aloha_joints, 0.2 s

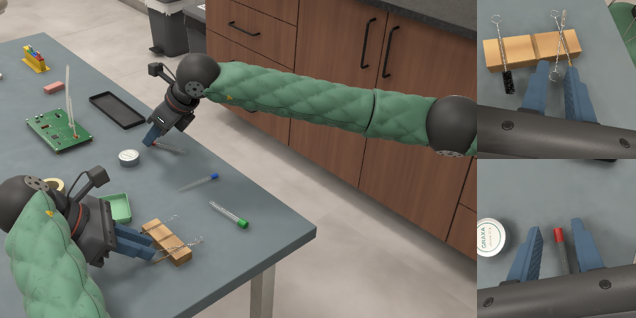R joints 67 4 -51 51 -143 68 20, 1129 39 26, 55 15 -82, 27 -96 0, 32. L joints 64 38 -57 65 -63 104 -96, 879 289 33, -44 -65 -61, -83 56 0, 18. Torso joints 573. Camera 354 687 666, 52 -63 -58, -77 -64 1
[1.120, 0.671, -1.001, 1.126, -1.106, 1.821, -1.674, 0.16, 1.176, 0.073, -0.887, 0.889, -2.502, 1.179, 0.348, 0.29, 0.573]

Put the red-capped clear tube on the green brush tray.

[1.115, 0.668, -1.003, 1.123, -1.110, 1.819, -1.681, 0.16, 1.175, 0.068, -0.890, 0.874, -2.502, 1.166, 0.343, 0.29, 0.573]
